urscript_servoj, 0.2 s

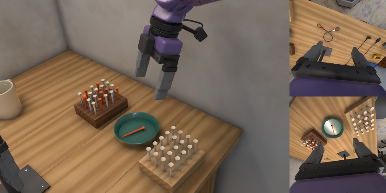R joints 147 29 -17 73 27 -78 -71, 548 -478 179, 16 26 -95, -86 50 -1, 94. L joints 138 -15 40 56 14 -99 73, 525 -65 256, 0 0 -100, 0 100 0, 94. Torso joints 674. Camera 244 -48 557, 47 -63 -62, -83 -56 -6
servoj([2.5696, 0.5009, -0.3006, 1.2813, 0.4785, -1.3534, -1.2387]) # right
rq_move(1) # right
servoj([2.4097, -0.2618, 0.7041, 0.9829, 0.2399, -1.7333, 1.2661]) # left
rq_move(0) # left
set_torso([0.674])

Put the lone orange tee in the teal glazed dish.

servoj([2.5938, 0.4961, -0.3062, 1.2902, 0.4805, -1.3771, -1.2232]) # right
